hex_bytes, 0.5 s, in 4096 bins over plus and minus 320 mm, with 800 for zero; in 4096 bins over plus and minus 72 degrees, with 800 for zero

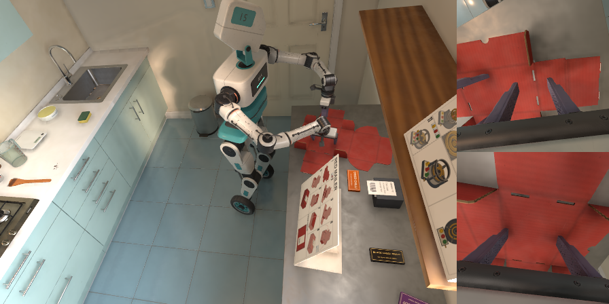R 342 1260 1153, 18 89 41, -91 0 41, 108. L 367 1222 1286, -4 100 -8, 42 9 90, 64. Base. Camera 1279, -12 73 67, 99 17 0

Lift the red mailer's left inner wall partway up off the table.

800800800800800800289766B0185F7F18047FE80E800800800
